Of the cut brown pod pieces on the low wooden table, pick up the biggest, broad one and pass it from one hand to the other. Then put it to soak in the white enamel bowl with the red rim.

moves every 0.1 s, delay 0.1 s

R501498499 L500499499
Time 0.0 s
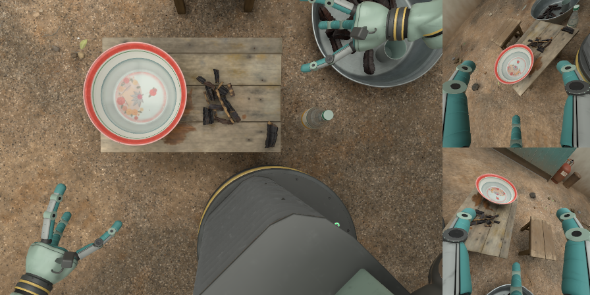C591 R547679309417555511515503599142t500418647i571541647m429541647e638599272 L422679211528562573592504461142t500582647i571459647m429459647e423635100

R501501499 L500501499
R501506499e500508500 L500506499e500508501
R501514498e500516500 L501514499e500516501
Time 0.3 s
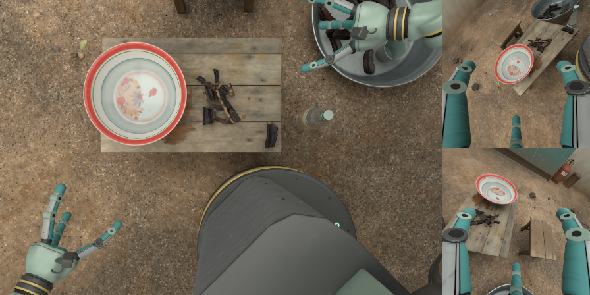C591 R547679309417555511515503599142t500418647i571541647m429541647e638600272 L422680211528562573592504461142t500582647i571459647m429459647e423635100

R500522498e500524500 L501523499e500524501
R500528499e500531500 L501529500e501529502
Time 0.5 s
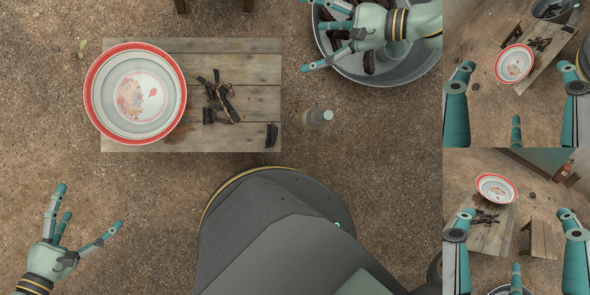C591 R547682309417555511515503599142t500418647i571541647m429541647e638603272 L422682211528562573592504461142t500582647i571459647m429459647e423639100

R500530499e499532500 L500530500e501530502
R501528499e500530500 L500528500e501529502
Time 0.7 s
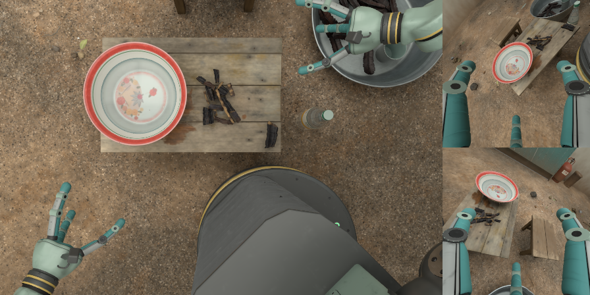C591 R547689309417555511515503599142t500418647i571541647m429541647e638609272 L422689211528562573592504461142t500582647i571459647m429459647e423644100

R501526499e500528500 L500525499e500527501
R501524499e500527500 L500525499e499526501
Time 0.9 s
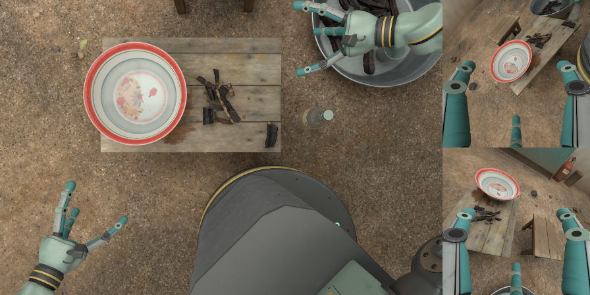C591 R547692309417555511515503599142t500418647i571541647m429541647e638614272 L422693211528562573592504461142t500582647i571459647m429459647e423649100

R501526499e500528500 L500526499e500527501
R500524498e500526500 L500524499e500526501
